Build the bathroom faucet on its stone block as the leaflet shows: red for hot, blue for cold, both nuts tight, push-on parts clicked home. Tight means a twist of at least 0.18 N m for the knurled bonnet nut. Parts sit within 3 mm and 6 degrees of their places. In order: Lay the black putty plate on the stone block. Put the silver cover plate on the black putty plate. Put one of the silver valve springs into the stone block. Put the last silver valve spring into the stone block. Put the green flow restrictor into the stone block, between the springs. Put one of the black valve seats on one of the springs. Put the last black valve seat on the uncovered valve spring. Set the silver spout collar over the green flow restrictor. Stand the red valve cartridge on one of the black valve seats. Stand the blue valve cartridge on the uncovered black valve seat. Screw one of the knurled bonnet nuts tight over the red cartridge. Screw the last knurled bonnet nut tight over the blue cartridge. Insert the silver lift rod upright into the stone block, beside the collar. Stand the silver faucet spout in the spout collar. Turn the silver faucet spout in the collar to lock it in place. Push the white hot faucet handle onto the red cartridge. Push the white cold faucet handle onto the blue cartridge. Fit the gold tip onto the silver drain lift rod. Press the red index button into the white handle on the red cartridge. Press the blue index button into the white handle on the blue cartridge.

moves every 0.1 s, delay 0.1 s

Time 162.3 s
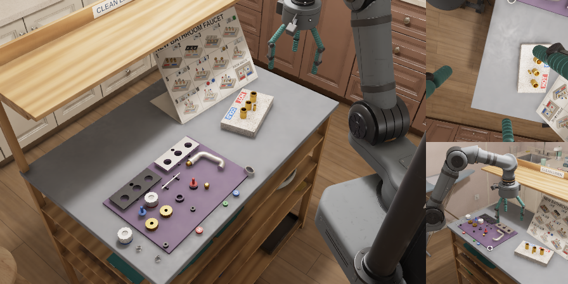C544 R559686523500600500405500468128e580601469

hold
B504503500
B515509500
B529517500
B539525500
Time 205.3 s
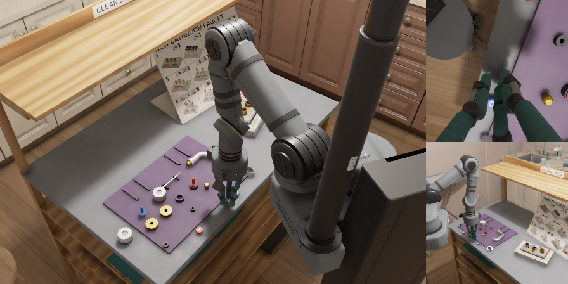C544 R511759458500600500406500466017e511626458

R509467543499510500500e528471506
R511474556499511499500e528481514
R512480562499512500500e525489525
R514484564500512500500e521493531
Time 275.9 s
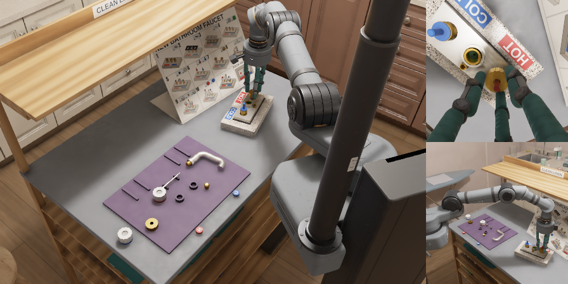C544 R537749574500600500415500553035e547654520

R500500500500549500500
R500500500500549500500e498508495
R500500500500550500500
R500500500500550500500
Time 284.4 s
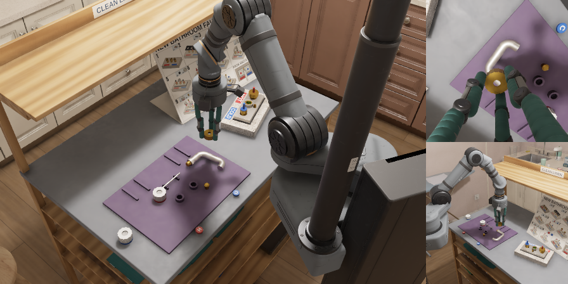C544 R499736505500600500575500434034e519617473

R535498556501482500500e523512536
R535500555501482500500
R535501555501482500500
R532503552501483500500
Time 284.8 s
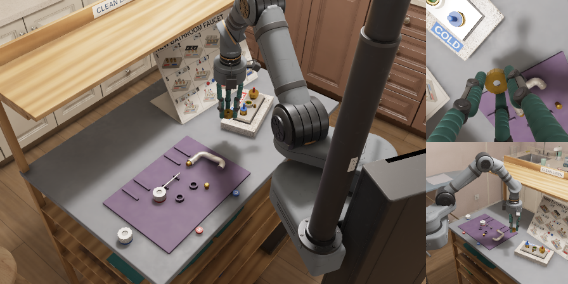C544 R514735529500600499590500457034e529621490

R527504544501485501500
R519505531501490501500
R512506519501494500500
R505504508
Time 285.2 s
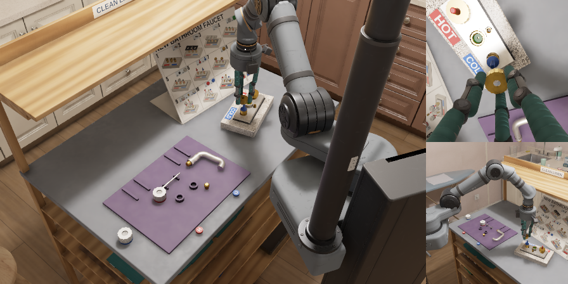C544 R526737549500600499597500478034e539628505

R500501502501499500500
R499500500
hold
hold
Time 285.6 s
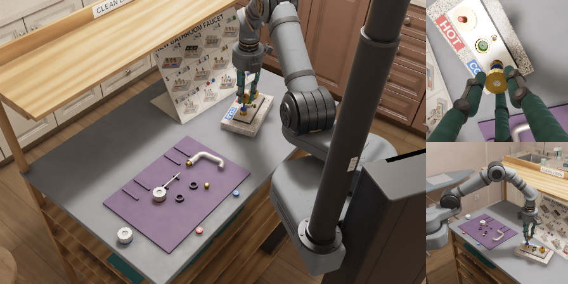C544 R527738551500600500598500480034e539629505

R500504500
R500509500500499500500
R500510500
R499507500
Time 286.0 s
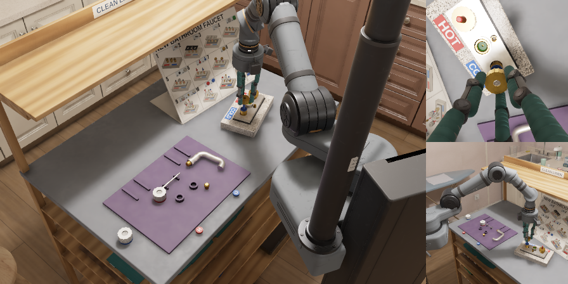C544 R527740550500600500598500480034e539630506

R500506500
R500507500
R500507500
R500507500
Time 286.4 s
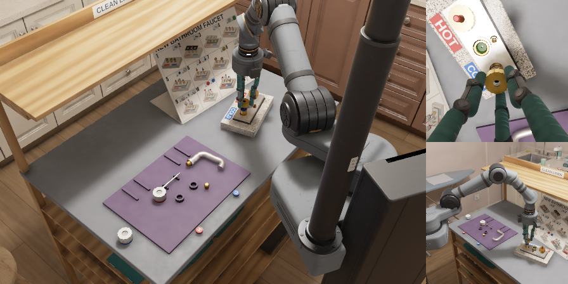C544 R527743550500600500598500480034e539632507

R500507500
R500507500
R500506500
R500506500
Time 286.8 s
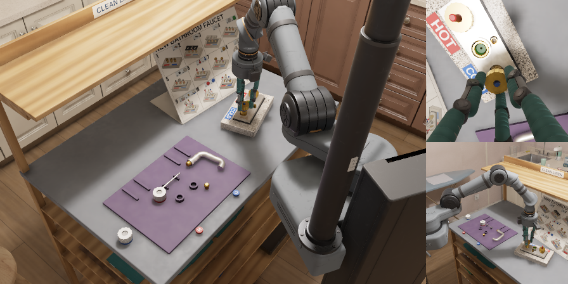C544 R527746550500600500598500480034e539634508

R500507500
R500506500
R500504500
hold
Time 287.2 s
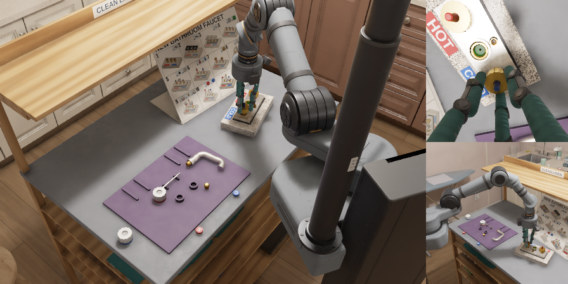C544 R527749551500600500598500481034e538636508

hold
R500501500500523500500
R500501500500546500500
R500501500500555500500e497508494
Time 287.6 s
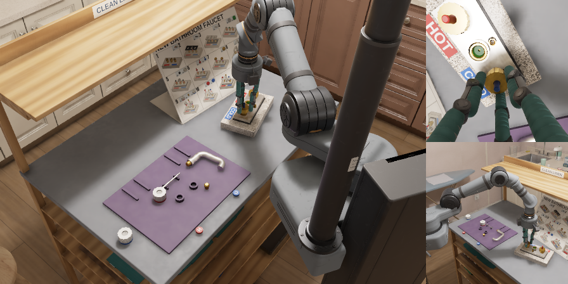C544 R527749551500600500595500468034e538636508

R500501500500556500500
R500500500500556500500
R500500500499556500500
R500500500499555500500
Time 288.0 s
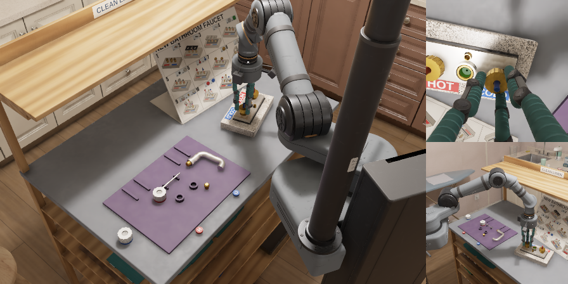C544 R527749550500600501540501408034e537638506

R500500500499555500500
R500500500499556500500
R500500500499556500500e499507495
R500500500499556501500
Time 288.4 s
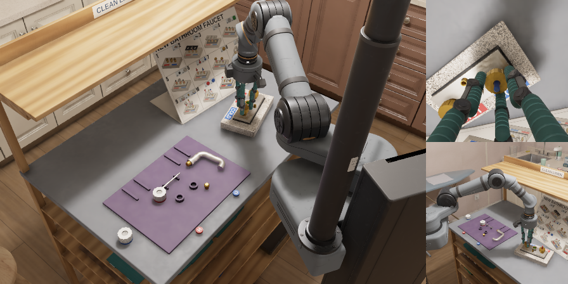C544 R527749551500600501460501408034e537640505

R500500500499556501500
R500500500499555501500
R500500500499555501500
R500500500499556501500e501507496
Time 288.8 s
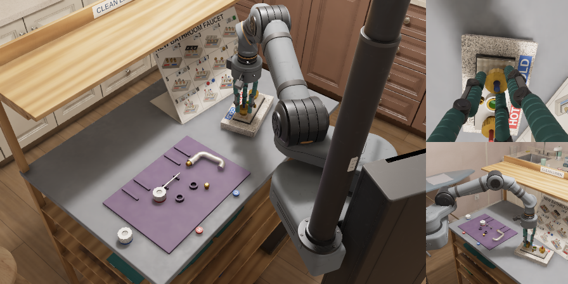C544 R527750551500600500405500468034e536642503

R500500500499556501500
R500500500499555501500
R500500500499555501500
R500500500499556501500e501509495
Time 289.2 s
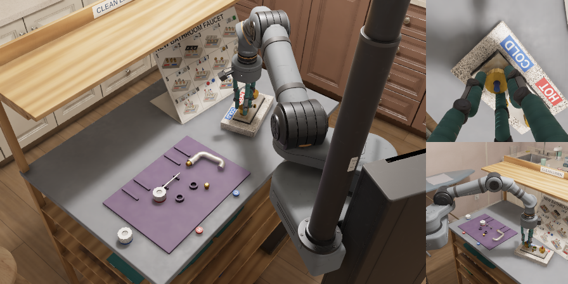C544 R527750551500600500412500548034e536645501

R500500500499556501500
R500500500499556501500
R500500500500555501500
R500500500500555500500
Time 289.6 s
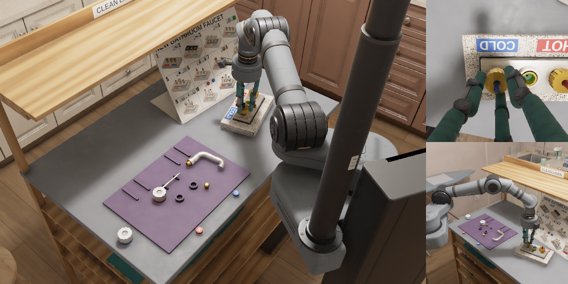C544 R527750551500600500477500597034e536648500

R500499500499556500500
R500499500500556500500
R500499500500555500500e500509495
R500499500499555500500
